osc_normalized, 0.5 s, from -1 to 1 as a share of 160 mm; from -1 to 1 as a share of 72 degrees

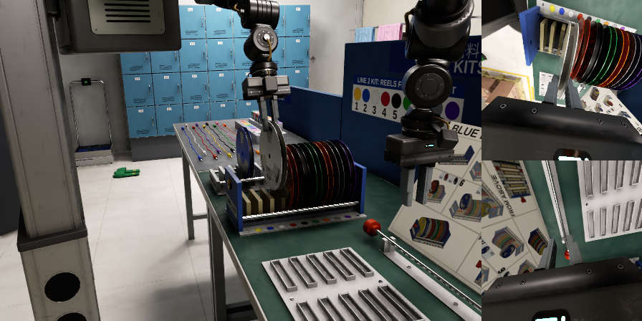R 488 -396 142, 0 0 -100, -97 24 0, 22. L 394 -48 235, -8 -33 -94, 97 -24 0, 14. Base. Camera -99 -819 413, 45 85 -28, 88 -47 -3

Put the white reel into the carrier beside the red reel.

[0.000, 0.000, 0.000, 0.000, 0.000, 0.000, 0.60, -0.001, 0.008, -0.344, 0.000, 0.000, 0.000, 0.82, 0.000, 0.000, 0.000]
